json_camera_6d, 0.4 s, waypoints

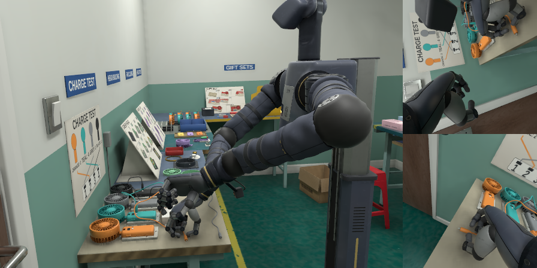R -54 322 1004, 4 100 -3, -100 4 -7, 7, tips 18 31 106, 18 63 108, 6 43 74, -10 41 66, -21 39 59. L -90 208 814, -54 71 -45, 72 12 -68, 11, tips 18 -28 106, 18 -65 108, 7 -44 74, -10 -40 66, -21 -39 60. Base. Camera 521, -3 -98 -21
{"right": {"position": [-0.054, 0.322, 1.004], "rotation": [0.064, -0.034, -0.997, -0.997, 0.042, -0.065], "gripper": 0.007, "thumb": [0.018, 0.031, 0.106], "index": [0.018, 0.063, 0.108], "middle": [0.006, 0.043, 0.074], "ring": [-0.010, 0.041, 0.066], "little": [-0.021, 0.039, 0.059]}, "left": {"position": [-0.090, 0.208, 0.814], "rotation": [0.428, 0.698, 0.574, 0.723, 0.117, -0.681], "gripper": 0.011, "thumb": [0.018, -0.028, 0.106], "index": [0.018, -0.065, 0.108], "middle": [0.007, -0.044, 0.074], "ring": [-0.010, -0.040, 0.066], "little": [-0.021, -0.039, 0.060]}, "base": [0.000, 0.000, 0.000]}

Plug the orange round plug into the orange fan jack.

{"right": {"position": [-0.054, 0.299, 1.008], "rotation": [0.059, -0.116, -0.991, -0.997, 0.046, -0.065], "gripper": 0.007, "thumb": [0.018, 0.031, 0.107], "index": [0.018, 0.064, 0.107], "middle": [0.006, 0.043, 0.075], "ring": [-0.010, 0.041, 0.066], "little": [-0.021, 0.039, 0.060]}, "left": {"position": [-0.090, 0.208, 0.814], "rotation": [0.428, 0.698, 0.574, 0.723, 0.117, -0.681], "gripper": 0.011, "thumb": [0.017, -0.028, 0.106], "index": [0.018, -0.065, 0.108], "middle": [0.007, -0.044, 0.075], "ring": [-0.010, -0.040, 0.066], "little": [-0.021, -0.039, 0.059]}, "base": [0.000, 0.000, 0.000]}
